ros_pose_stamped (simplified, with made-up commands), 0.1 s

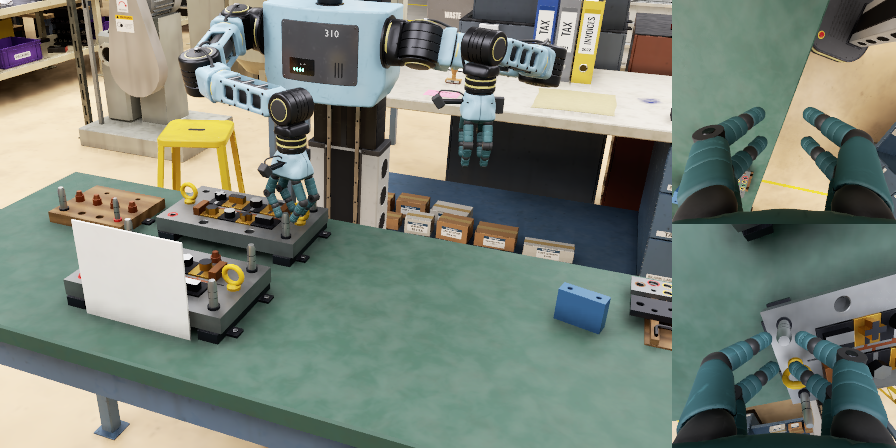R 474 92 104, 2 0 -100, -26 -97 0, 23, tips 18 -20 130, 19 19 131, -19 13 129, -19 -13 129. L 308 423 218, 0 1 -100, -95 -30 0, 38, tips 19 27 131, 19 -27 131, -19 -27 131, -19 28 131. Base. Camera 1655 651 717, -84 -33 -44, -37 93 1
right_pose: {position: {x: 0.4737, y: 0.0925, z: 0.1039}, orientation: {x: -0.991, y: 0.130, z: -0.010, w: 0.000}}
right_gripper: {position: 0.0228}
right_thumb: {thumb_x: 0.0182, thumb_y: -0.0198, thumb_z: 0.1301}
right_index: {index_x: 0.0186, index_y: 0.0192, index_z: 0.1308}
right_middle: {middle_x: -0.0186, middle_y: 0.0130, middle_z: 0.1287}
right_ring: {ring_x: -0.0186, ring_y: -0.0135, ring_z: 0.1288}
left_pose: {position: {x: 0.3082, y: 0.4230, z: 0.2182}, orientation: {x: -0.807, y: 0.590, z: 0.002, w: 0.002}}
left_gripper: {position: 0.0384}
left_thumb: {thumb_x: 0.0188, thumb_y: 0.0271, thumb_z: 0.1309}
left_index: {index_x: 0.0186, index_y: -0.0274, index_z: 0.1312}
left_middle: {middle_x: -0.0186, middle_y: -0.0271, middle_z: 0.1310}
left_ring: {ring_x: -0.0186, ring_y: 0.0276, ring_z: 0.1311}
base: {forward: 0.0000, left: 0.0000, turn_left: 0.000}

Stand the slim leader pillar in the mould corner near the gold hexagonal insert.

right_pose: {position: {x: 0.4754, y: 0.0757, z: 0.1503}, orientation: {x: -0.988, y: 0.152, z: -0.010, w: 0.000}}
right_gripper: {position: 0.0267}
right_thumb: {thumb_x: 0.0182, thumb_y: -0.0214, thumb_z: 0.1309}
right_index: {index_x: 0.0186, index_y: 0.0216, index_z: 0.1307}
right_middle: {middle_x: -0.0186, middle_y: 0.0210, middle_z: 0.1307}
right_ring: {ring_x: -0.0186, ring_y: -0.0201, ring_z: 0.1301}
left_pose: {position: {x: 0.3078, y: 0.4229, z: 0.2184}, orientation: {x: -0.807, y: 0.590, z: 0.002, w: 0.002}}
left_gripper: {position: 0.0386}
left_index: {index_x: 0.0186, index_y: -0.0276, index_z: 0.1306}
left_middle: {middle_x: -0.0186, middle_y: -0.0266, middle_z: 0.1312}
left_ring: {ring_x: -0.0186, ring_y: 0.0274, ring_z: 0.1312}
base: {forward: 0.0001, left: 0.0000, turn_left: 0.000}
